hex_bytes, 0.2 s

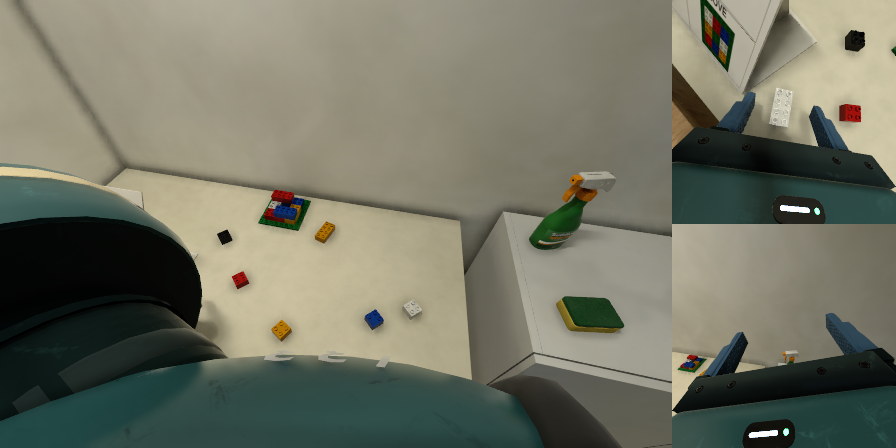R 431 21 150, 10 7 99, 95 -30 -8, 110. L -350 594 308, -30 76 58, 89 0 46, 77. Base. Head 33 48. Camera 1401, 0 74 67, 100 0 0

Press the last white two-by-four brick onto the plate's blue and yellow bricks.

8008008008008008000007F87FC8058008008004DF800800800800800
